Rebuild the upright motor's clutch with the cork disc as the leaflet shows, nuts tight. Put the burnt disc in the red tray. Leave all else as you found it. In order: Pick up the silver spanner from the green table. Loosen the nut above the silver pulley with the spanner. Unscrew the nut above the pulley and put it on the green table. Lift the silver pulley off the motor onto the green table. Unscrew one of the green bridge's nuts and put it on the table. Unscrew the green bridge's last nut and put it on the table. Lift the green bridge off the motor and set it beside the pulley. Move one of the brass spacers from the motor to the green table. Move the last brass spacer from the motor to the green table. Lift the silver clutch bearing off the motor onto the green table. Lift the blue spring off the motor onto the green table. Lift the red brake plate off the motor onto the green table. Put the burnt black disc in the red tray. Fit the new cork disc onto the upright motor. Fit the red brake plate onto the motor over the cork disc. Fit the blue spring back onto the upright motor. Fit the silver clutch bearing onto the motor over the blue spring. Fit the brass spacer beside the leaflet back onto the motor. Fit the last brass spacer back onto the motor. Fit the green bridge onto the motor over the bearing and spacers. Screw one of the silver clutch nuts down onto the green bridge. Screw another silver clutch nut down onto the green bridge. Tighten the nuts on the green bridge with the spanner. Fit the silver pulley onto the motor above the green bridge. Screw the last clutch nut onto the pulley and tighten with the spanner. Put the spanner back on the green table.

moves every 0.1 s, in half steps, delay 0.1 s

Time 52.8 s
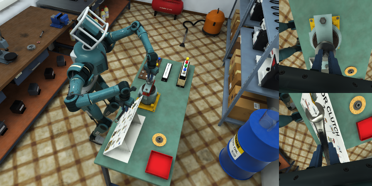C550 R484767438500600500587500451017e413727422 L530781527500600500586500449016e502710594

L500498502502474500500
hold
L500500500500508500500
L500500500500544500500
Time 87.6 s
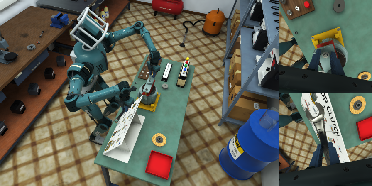C550 R484767438500600500587500451017e413727422 L537791546500600500546500411026e508722614

L500500500500614500500
L500502500500614500500
L500500500500614500500e504514504
L498500500500614502500
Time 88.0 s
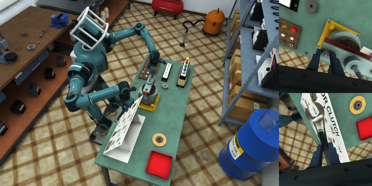C550 R484767438500600500587500451017e413727422 L537791546500600500475500403026e509726615

L500500500500612502500
L500502500498612502500e502510504
L500500500498614500500
L500500500498614500500
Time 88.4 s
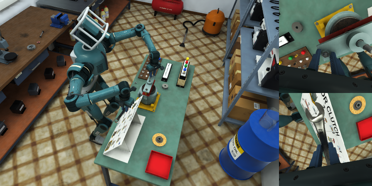C550 R484767438500600500587500451017e413727422 L537791546500600500411500453026e510728616

L500500500500614500500
L500500500500614500500
L498500500500612502500
L498500500500612502500e502508500
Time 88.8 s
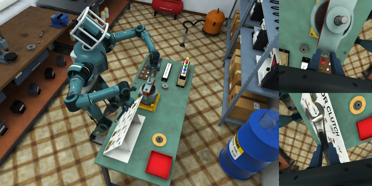C550 R484767438500600500587500451017e413727422 L537791546500600500406500535026e511731616

L500500500498612500500
L500500500498606500500
L500500500500568502500
hold
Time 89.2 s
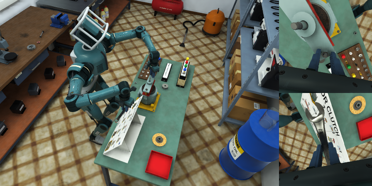C550 R484767438500600500587500451017e413727422 L537791546500600500461500592026e511734617

L500500500500504500500
hold
L500500500500500500474
hold
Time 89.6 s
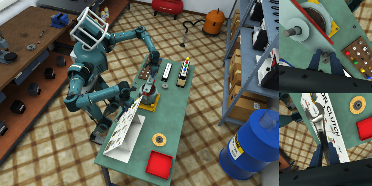C550 R484767438500600500587500451017e413727422 L537791546500600500472500596026e511734617

hold
hold
L500500500500492500500
L500500500500454500500
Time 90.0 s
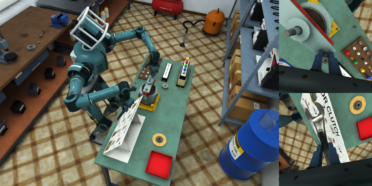C550 R484767438500600500587500451017e413727422 L537791546500600500471500596016e511734617

L500500500500414498500e498486498
L500500500502394498500
L500500500502390500500
L500500500500388500500
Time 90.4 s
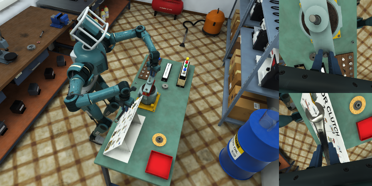C550 R484767438500600500587500451017e413727422 L537791546500600500421500561016e511732616

L500500502500390498500e496484498
L500500502502388500500
L500500502502388500500
L500500502502390498500
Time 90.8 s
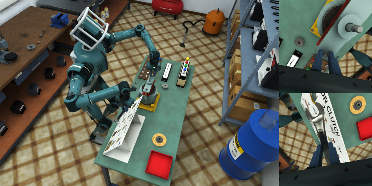C550 R484767438500600500587500451017e413727422 L537791546500600500401500484016e510730616

L500500502502388498500
L500500502502390500500e496482494
L500500502502388500500
L500500502502388500500
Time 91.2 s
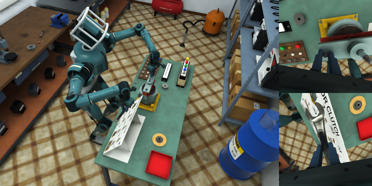C550 R484767438500600500587500451017e413727422 L537791546500600500444499417016e510727615

L500500502502388500500
L500500502502388498500
L500500502502388500500e493478490
L500500502502388500500
